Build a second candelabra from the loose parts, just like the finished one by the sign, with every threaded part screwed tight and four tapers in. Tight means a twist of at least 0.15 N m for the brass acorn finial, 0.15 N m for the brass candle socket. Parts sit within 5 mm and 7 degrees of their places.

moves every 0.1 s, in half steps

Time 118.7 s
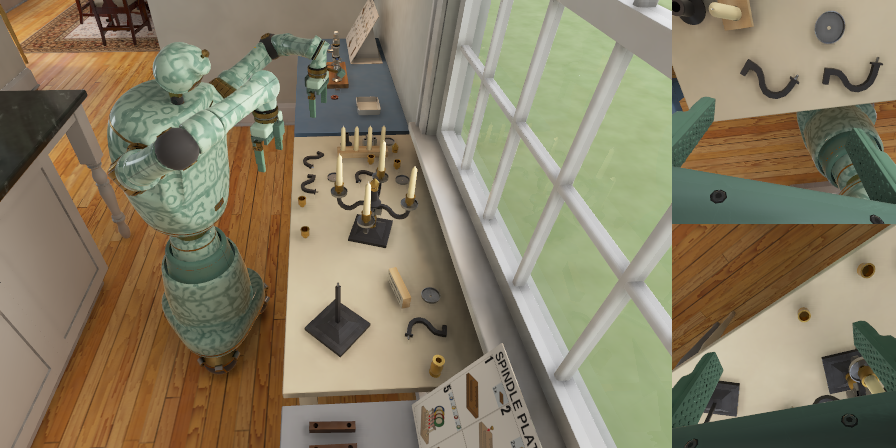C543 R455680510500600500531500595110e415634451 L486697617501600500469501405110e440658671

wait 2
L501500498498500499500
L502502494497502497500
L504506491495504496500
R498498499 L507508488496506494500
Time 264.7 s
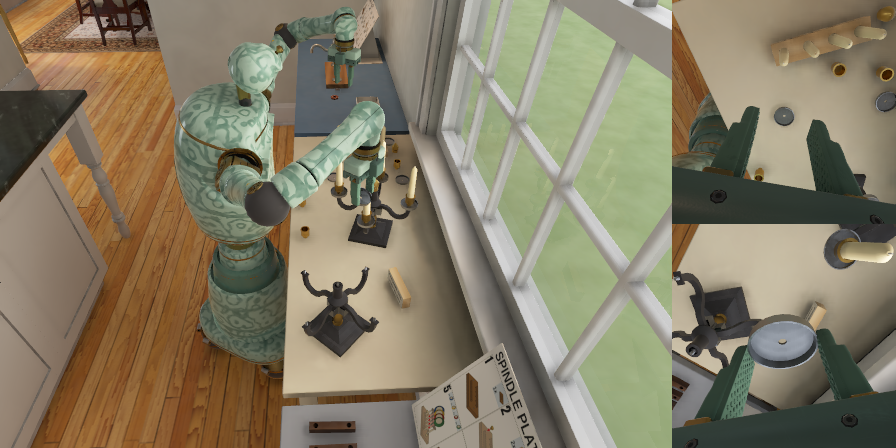C543 R519677462500600500560500580054e467646419 L510679632500600501590500456042e455650673

hold
hold
hold
hold
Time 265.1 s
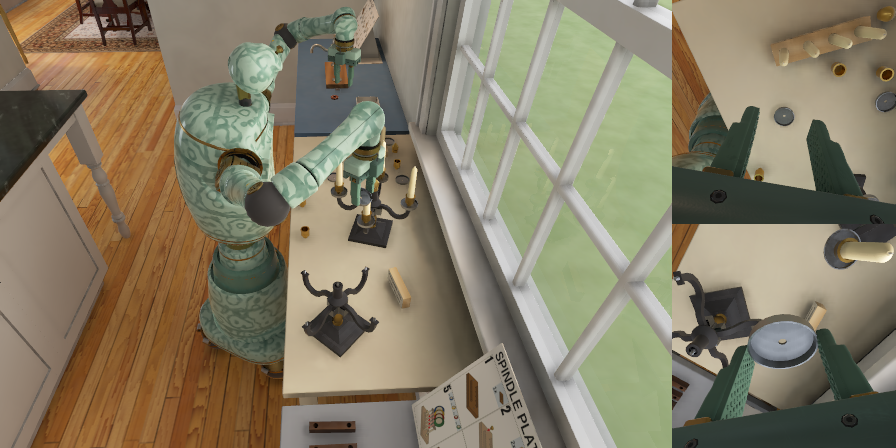C543 R519677463500600500560500580054e467646419 L510679633500600501590500456042e455650673

R499506487500502500500
R501516470497508501500
R502528445495522502500
R502540423492536503500
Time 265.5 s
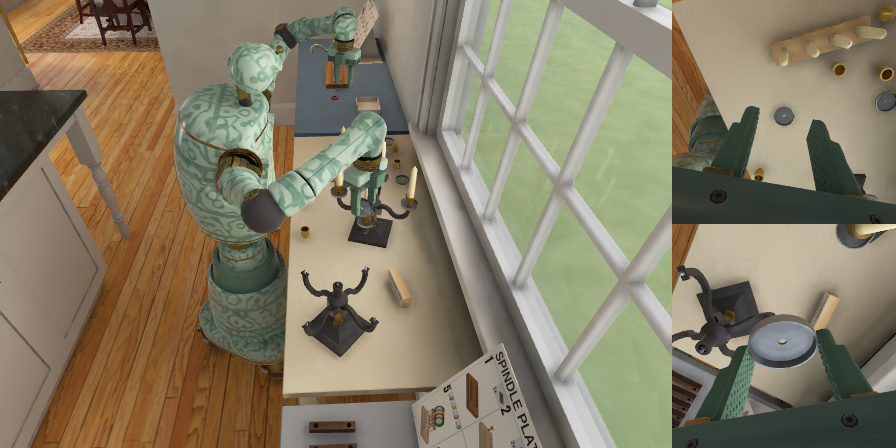C543 R519682454498600498569502572054e465648416 L510679633500600500590500456042e455650672

R503550409488550504500e482542476
R502554400483562504500
R504554396480568503500
R504554396478568500500
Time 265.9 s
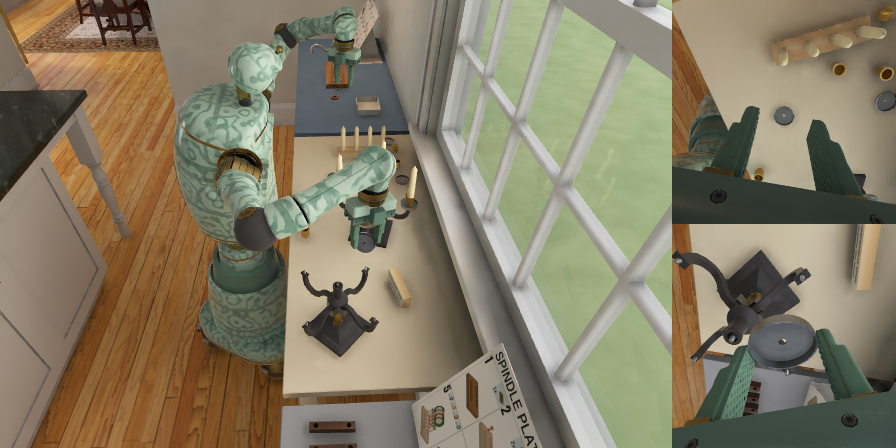C543 R520693433492599489593511534054e461657412 L510679632500600500590500456042e455650672

R503554398477568500500
R502554396475568497500
R504554396474568494500
R503552398475566492500
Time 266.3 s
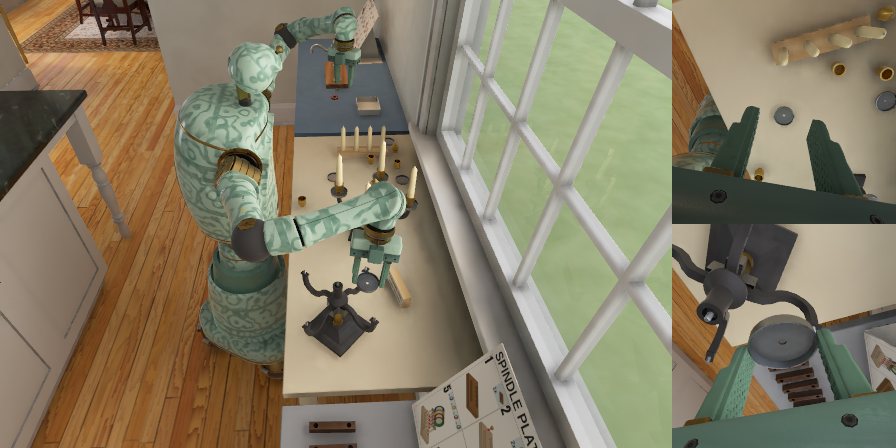C543 R520705412485596478598511483054e459663410 L510679632500600500590500456042e455650672

R503550405479556494500
R504544413483542493500
R504534435487526495500
R501520460493512497500
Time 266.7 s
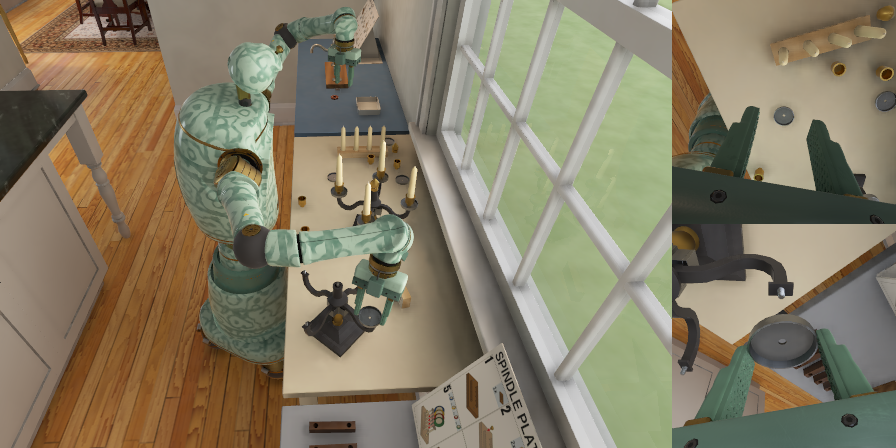C543 R521714396481594472590505457054e459667409 L510679632500600501590500456042e455650672

R501508481496504499500
hold
R500500500
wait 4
R499498502
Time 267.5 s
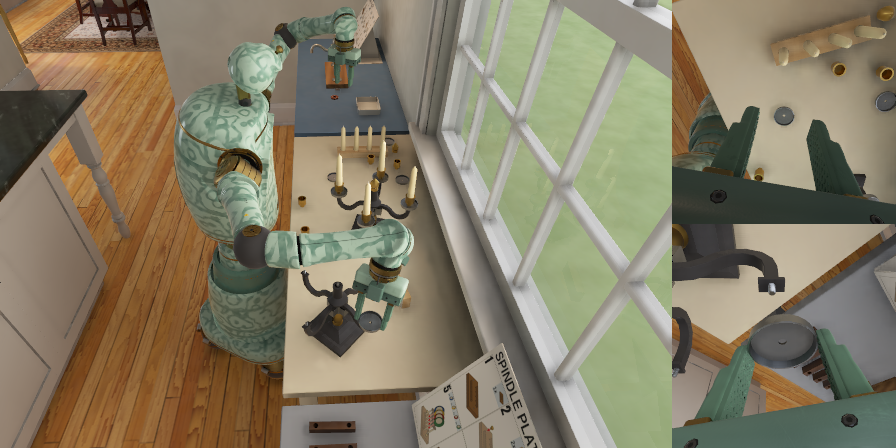C543 R521715394482594472590504456054e459667409 L510679632500600501590500456042e455650672

R500500504
R502502507
R503502508
R505502508
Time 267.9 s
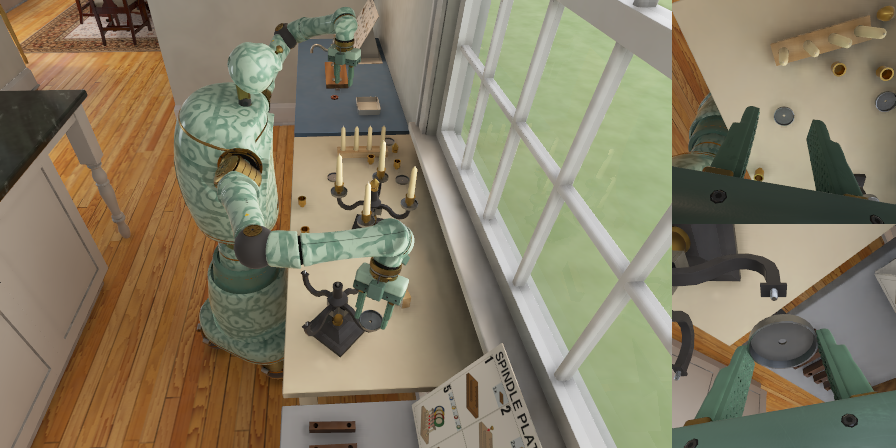C543 R522715396481594472590504456054e460667409 L510679632500600501590500456042e455650672

R505502510501500498500
R503502510
R503502510
R503504510
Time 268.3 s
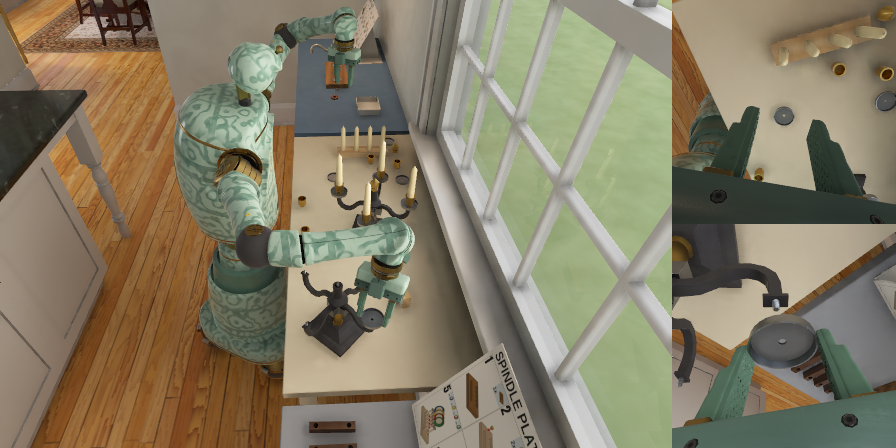C543 R523716397482594472590504456054e461667409 L510679632500600501590500456042e455650672

R505504510
R505502508
R503502508
R503504510
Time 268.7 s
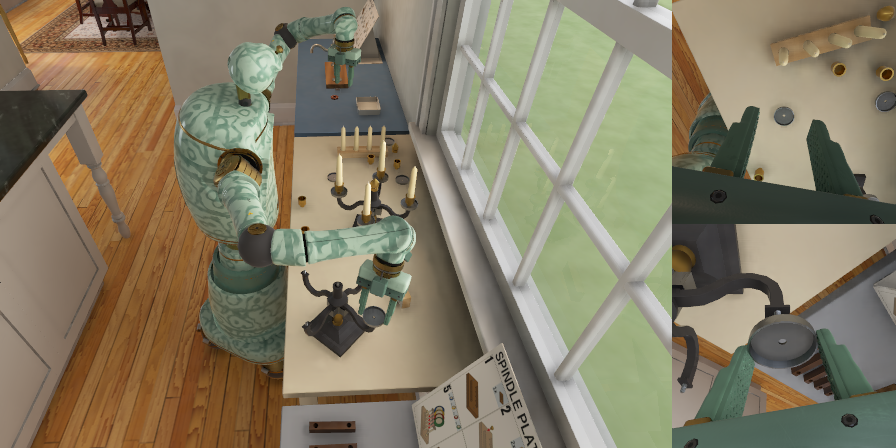C543 R524717399482594472590504456054e462667410 L510679632500600501590500456042e455650672

R503504510501500498500
R503504508
R502506507
R500506504
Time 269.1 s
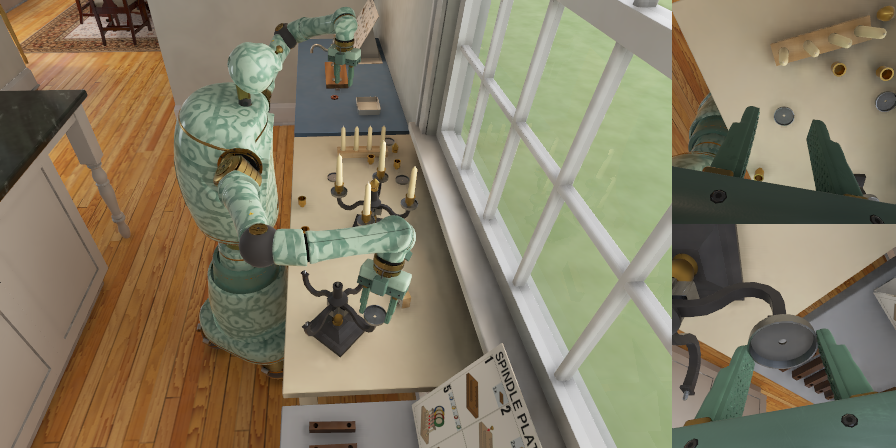C543 R524718401483594472590503456054e462667410 L510679632500600501590500456042e455650672

R499508502
R500510500
R498510499
R497510501
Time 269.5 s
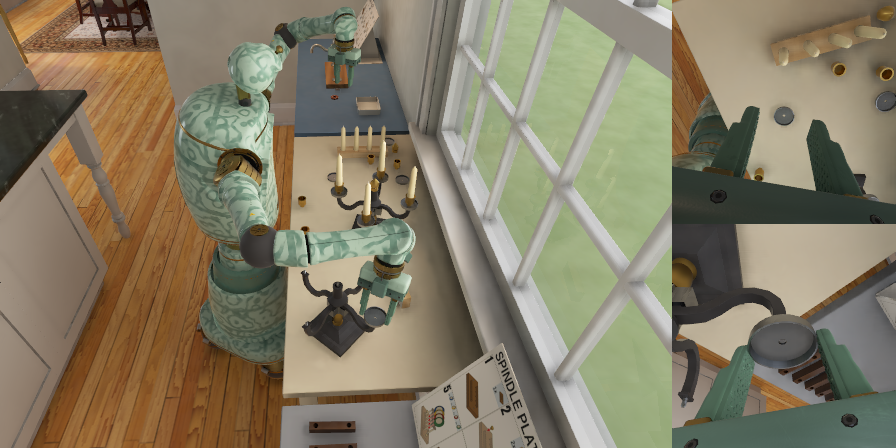C543 R525720401483594472590503456054e462668410 L510679632500600501590500456042e455650672

R497510501
R500510500
R500508500
R499508502
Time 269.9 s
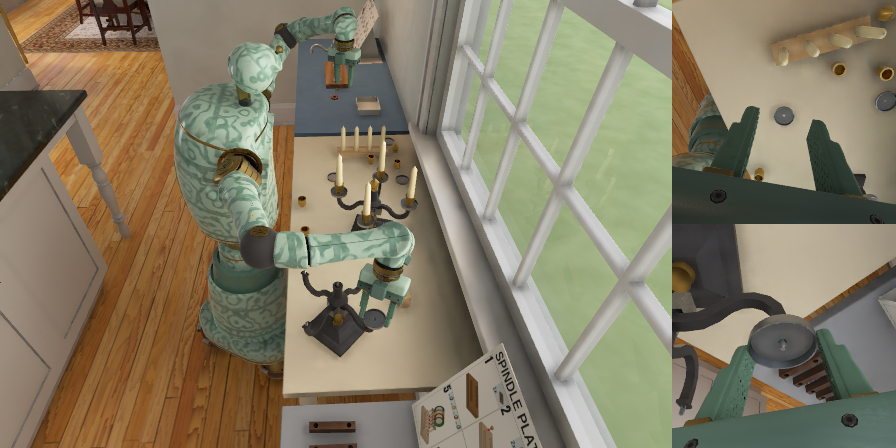C543 R524723401483594472590503456054e462668410 L510679632500600501590500456042e455650672

R497506501
R498504499
R498504499
hold
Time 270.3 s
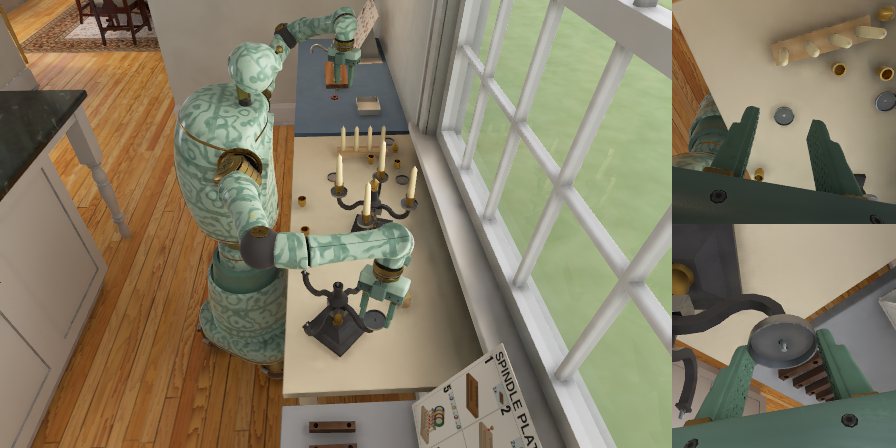C543 R525723401483594472590503456054e462669410 L510679632500600501590500456042e455650672

hold
R500500500
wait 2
R498500499
R500500500
hold
R500500500
hold
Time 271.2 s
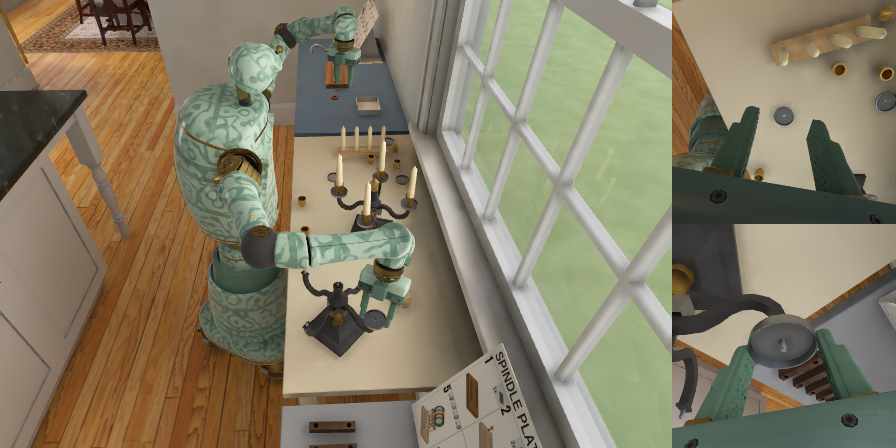C543 R525723401483594472590503456054e463669410 L510679632500600501590500456042e455650672

R498500499500500500515
hold
hold
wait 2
R499494502 L500504506
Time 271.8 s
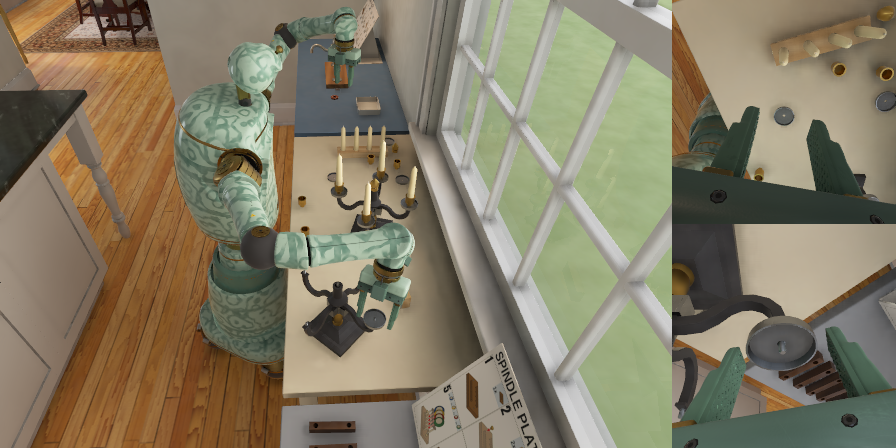C543 R525723401483594472590503456069e463669410 L510679632500600501590500456042e455650672

R500488504 L502512518500502500500
R501474515 L503528537501506498500
R502460529 L505544558502512494529
R499448547503502497500 L510558573503520493500
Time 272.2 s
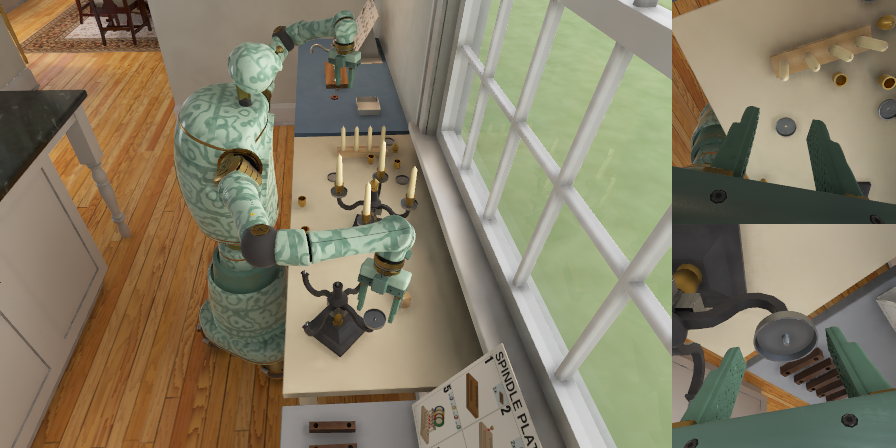C543 R525719404483594472590503456069e463667410 L511685640502600501588499452043e451654675

R496442565506502496500 L515566579504526491500
R492440576510502495500 L521570579504532489500
R491440584514504492500 L527572575505534487500
R489442588514506491500 L536576568508534486500
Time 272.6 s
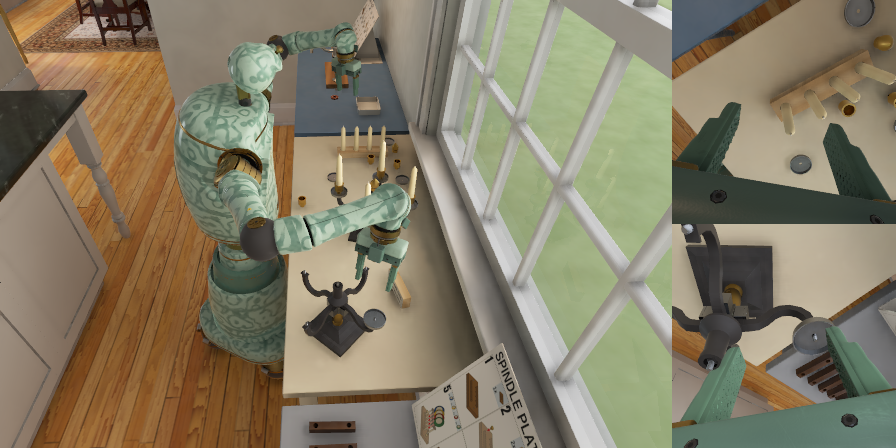C543 R524706420487597479589502454069e463663411 L515699656509600502575495434071e445664679

R489442590514506491500 L544580558508534486500
R489442590516504491500 L554582544510536487500
R489442590516504491500 L563582531510536487500
R489442590516506491500 L570578514512534485500
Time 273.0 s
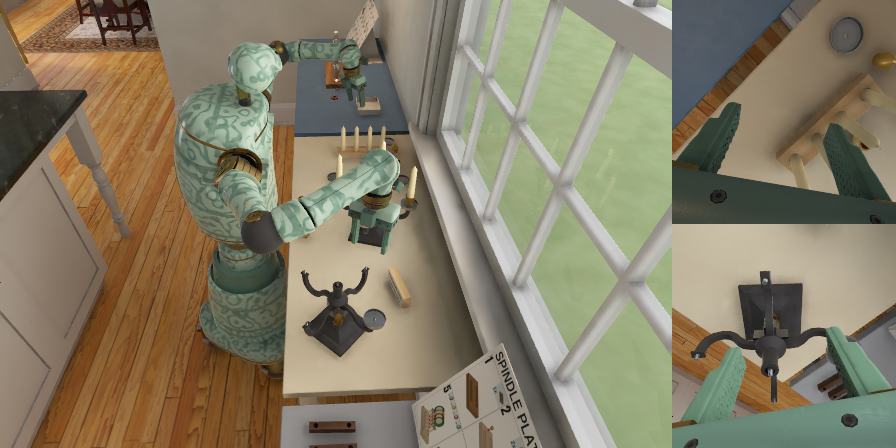C543 R522694439494599489587500451069e464659412 L527717666518598504554493416071e446669680

R489442590516504493500 L575576499512534485500
R488444586516504493500 L582574489512534485500
R491450578513504494500 L584570481511532487500
R493460562510502497500 L580564475511528489500e570506474
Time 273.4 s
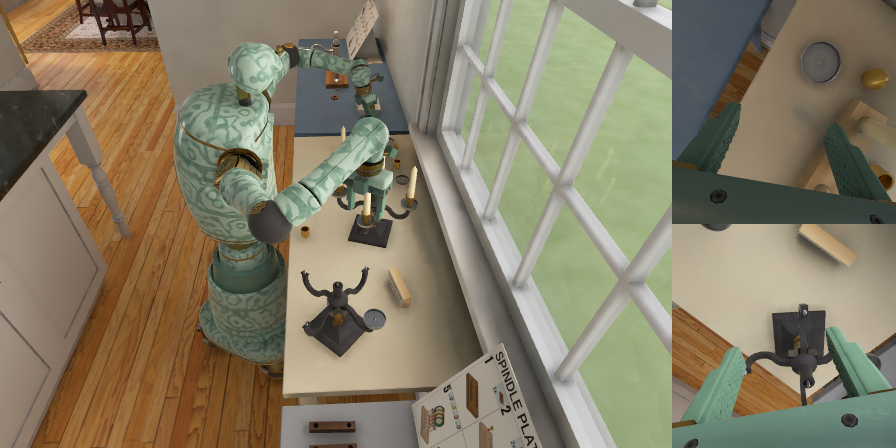C543 R520682456499600498586500448069e469654416 L543733665528596507532497405071e457671677

R494472543 L575558471508522490500e567506470
R496486522 L560544474505514493500
R497494507 L540528481502506494500
L522514487501502496500
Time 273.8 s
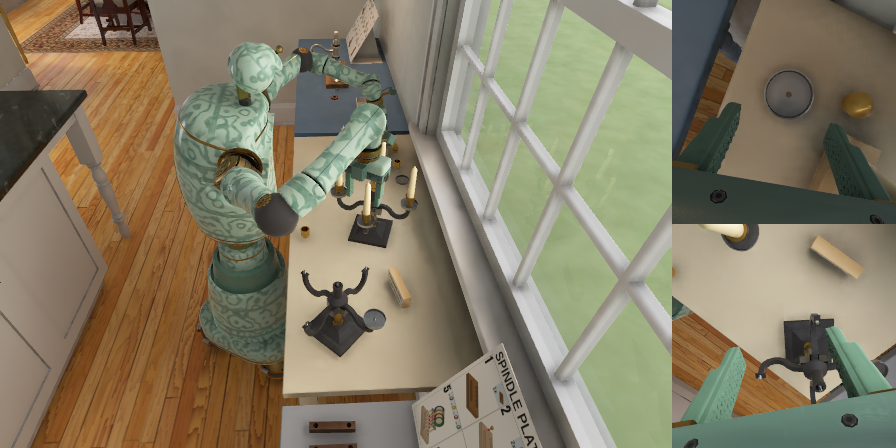C543 R519678462499600500586501448069e471652418 L556744660532594507521500402071e469672671

hold
L503500499
L500498500
hold
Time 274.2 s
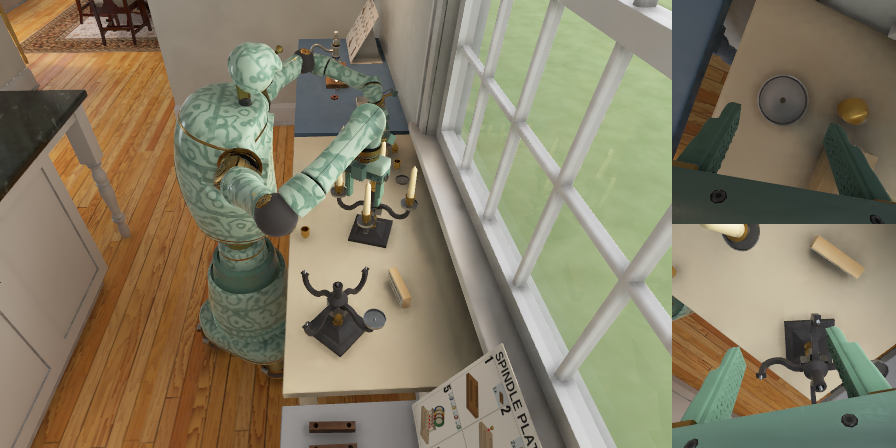C543 R519678462499600500586501448069e471652418 L557744659533594507521500402071e470673671

L503504499
L504512501
L510528502
L516542504
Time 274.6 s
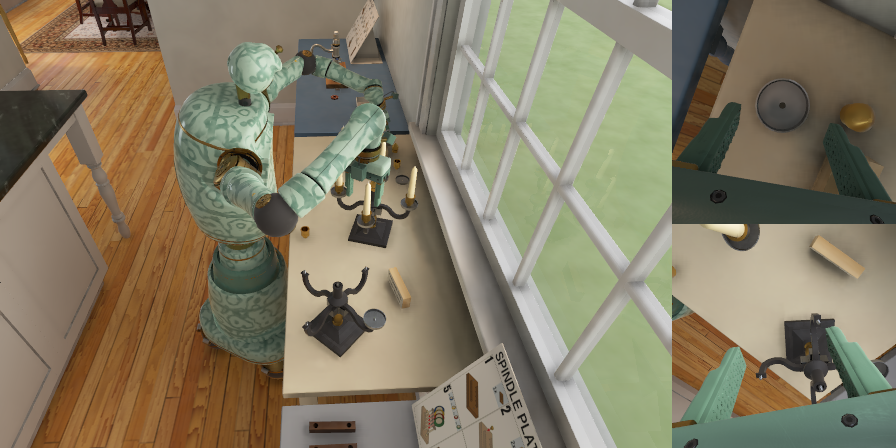C543 R519678462499600500586501448069e471652418 L559749659533594507521500402071e472674670

L518548505
L516546504
L512534502
L506520500
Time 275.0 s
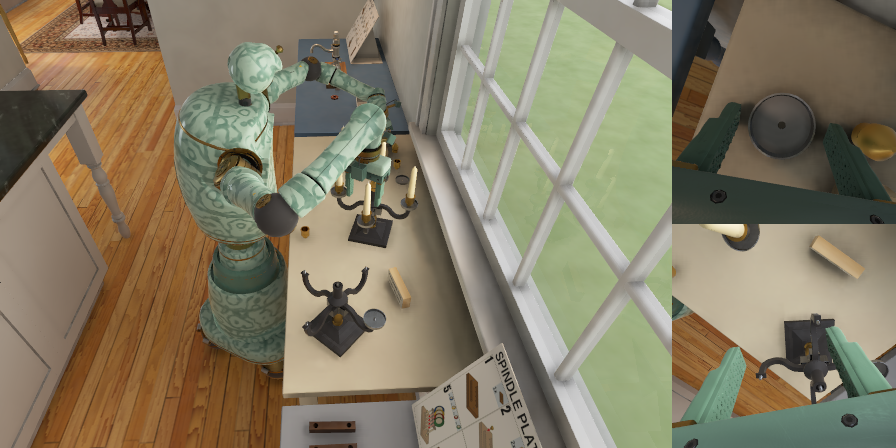C543 R519678462499600500586501448069e471652418 L562757660533594507521500402071e477679667

L502508501
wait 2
L500498500500500500460
L500498500500500500460
L498500499500500500460
hold
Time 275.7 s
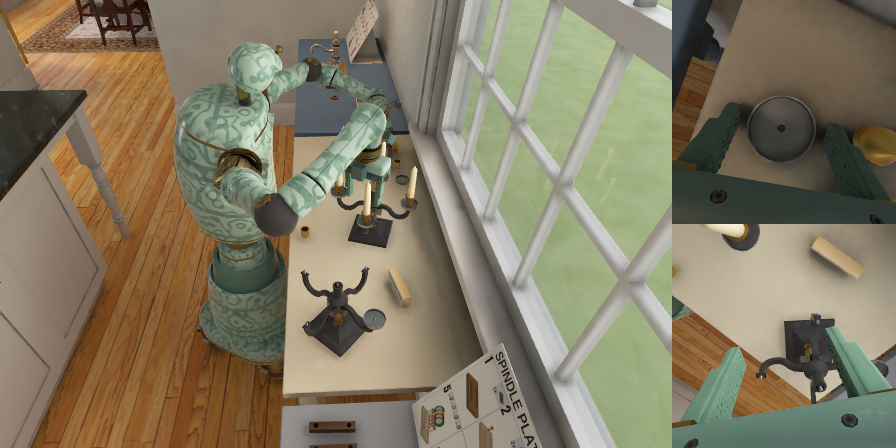C543 R519678462499600500586501448069e471652418 L562758660533594507521500402071e477679666

hold
L499498502500500500460
L500498500500500500490
L500492500500500500490
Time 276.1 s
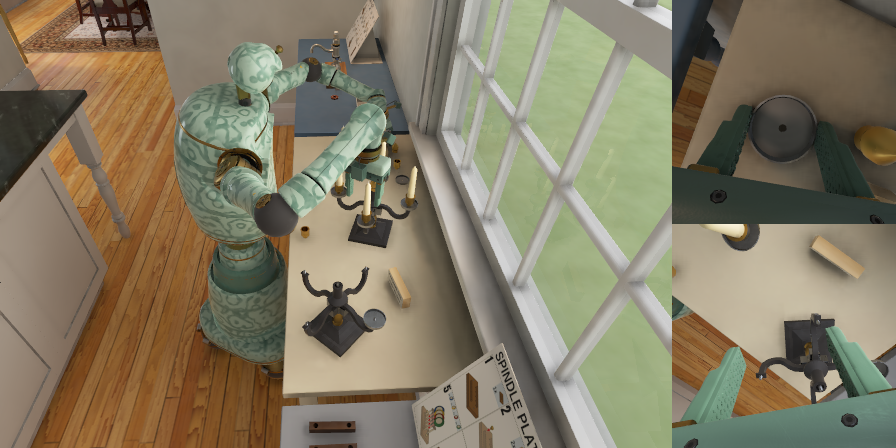C543 R519678462499600500586501448069e471652418 L562758660533594507521500402054e477680666

L498484499500500500490
L493468502
L485452505
L468440511497496501500
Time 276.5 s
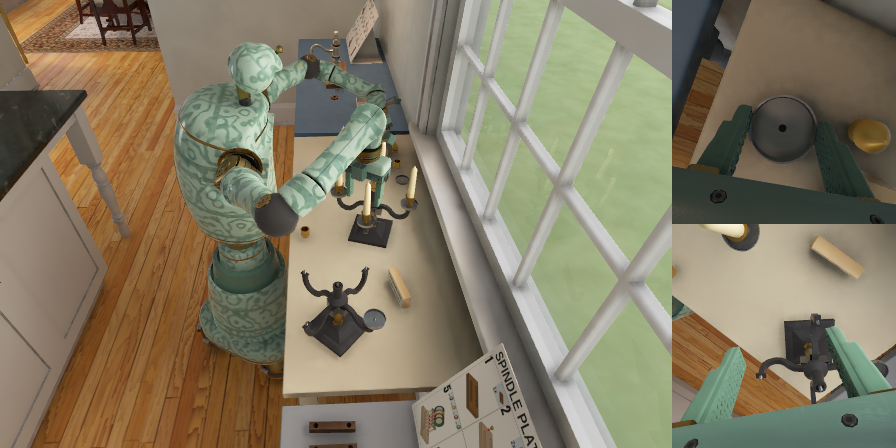C543 R519678462499600500586501448069e471652418 L561752661533594507521500402054e475677668

L450432517495488502500
L434430520492480505500
L426430521488470508500
L420430518486464509500
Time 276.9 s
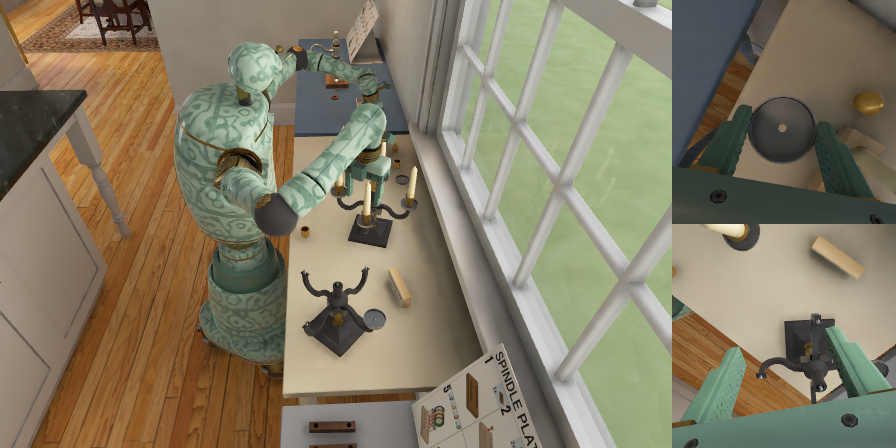C543 R519678462499600500586501448069e471652418 L548737665530595507535496406054e462671675

L421428515486460509500
L422426506485458511500
L426422497487458512500
L430420486489458513500
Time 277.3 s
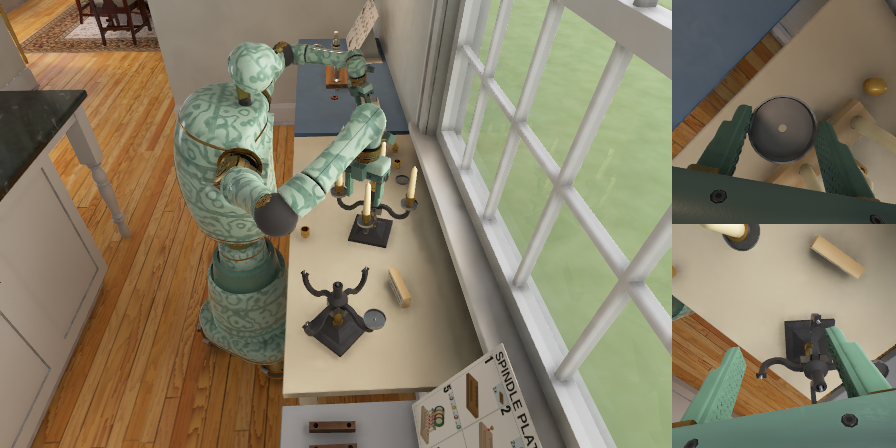C543 R519678462499600500586501448069e471652418 L532722667522597505561490421054e449669679

L435418475489456513500
L444418463490456513500
L450418451490458513500
L457420440490458513500e510462491
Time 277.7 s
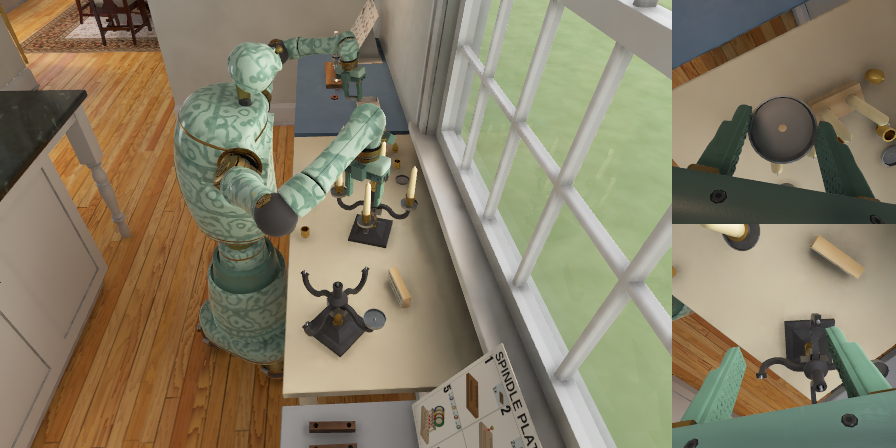C543 R519678462499600500586501448069e471652418 L520704660513599503583491445054e445667680

L464420432493456512500
L470422428495456513500
L475426422495460513500
L480432424496466511500
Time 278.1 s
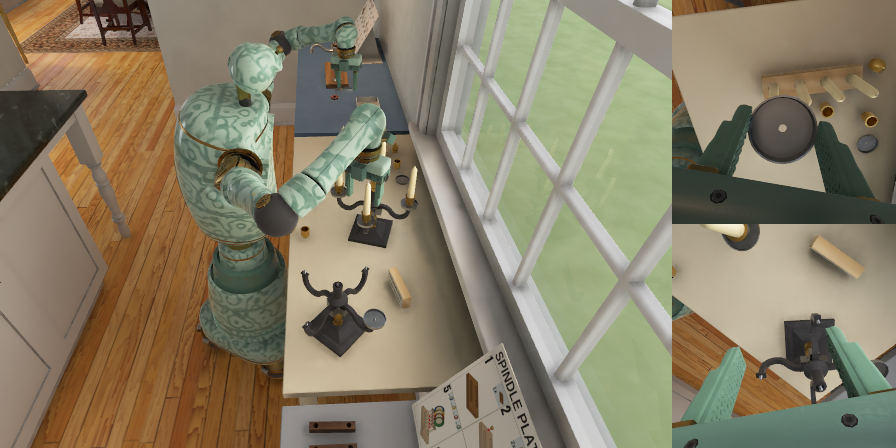C543 R519678462499600500586501448069e471652418 L513689645504600502596497473054e450657677

L483438427497474507500
L486450441496484505500
L492466460497492501500
L495482479
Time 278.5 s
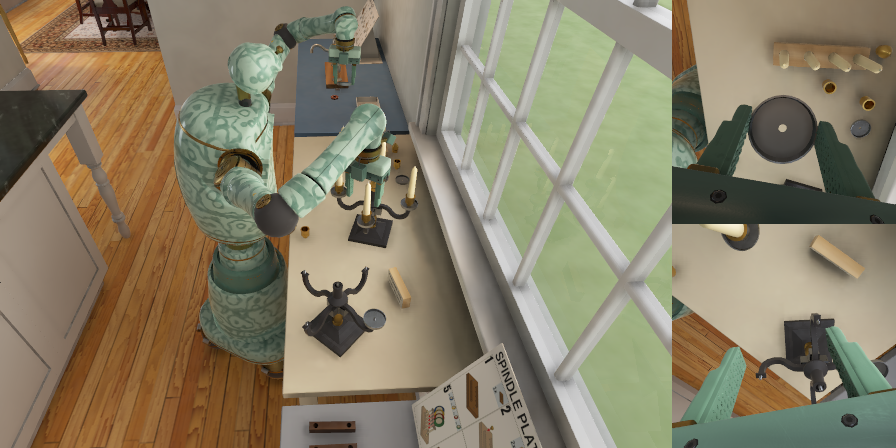C543 R519678462499600500586501448069e471652418 L510678633500600500599500487054e455650672

hold
L499498497
L500498500
hold
B500499500
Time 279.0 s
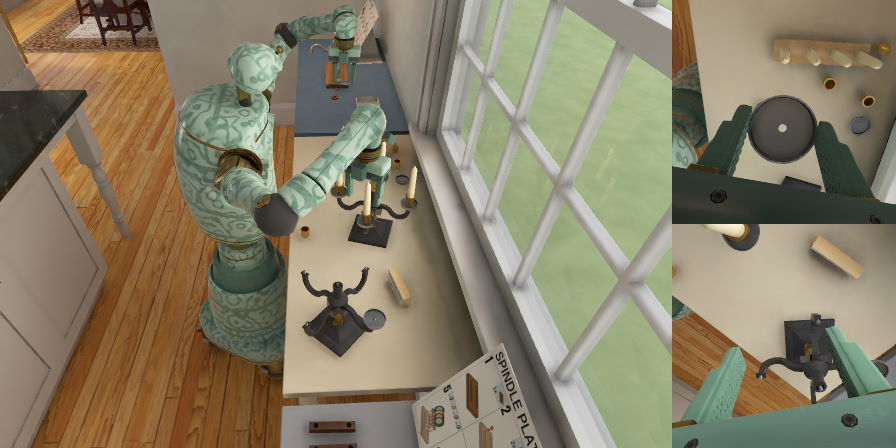C543 R519678462499600500586501448069e471652418 L510677632500600500599500487054e455649672

B499495500
B497490500
B496485500
B495480500
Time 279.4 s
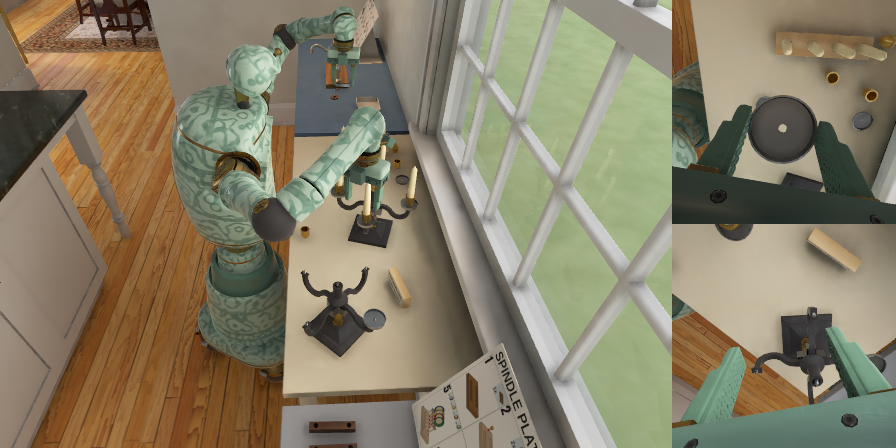C543 R518678457499600500586501448069e470652414 L509677627500600500599500487054e454649668

B494475500
B492470500
B491466500
B491462500
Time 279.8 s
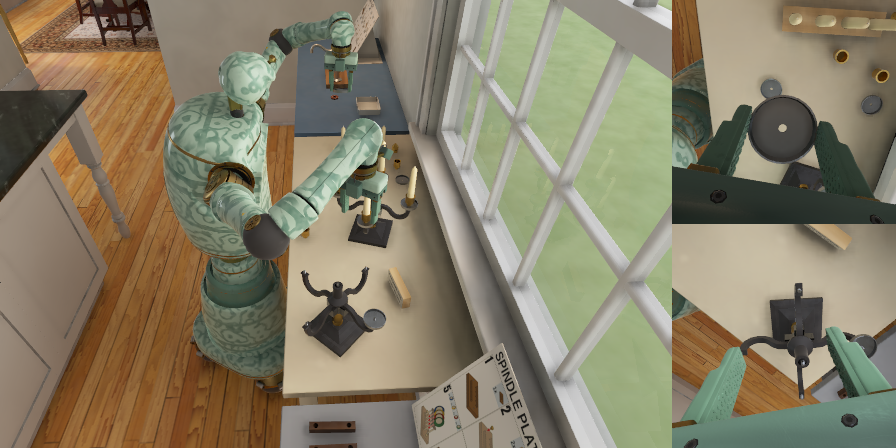C543 R515678444499600500586501448069e468652401 L506677614500600500599500487054e452649656

B490458500
B488455500
B488452500
B487450500
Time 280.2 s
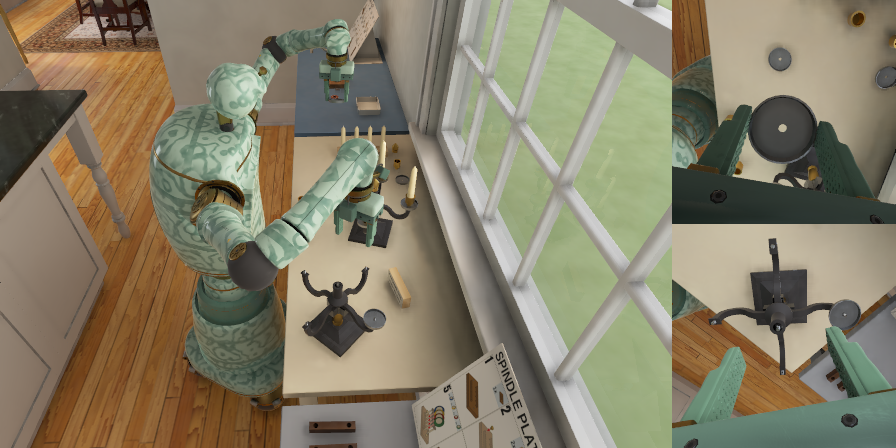C543 R511678424499600500586501448069e464652382 L502677594500600500599500487054e448649636

B487448500
B486446500
B486445500
B486443500
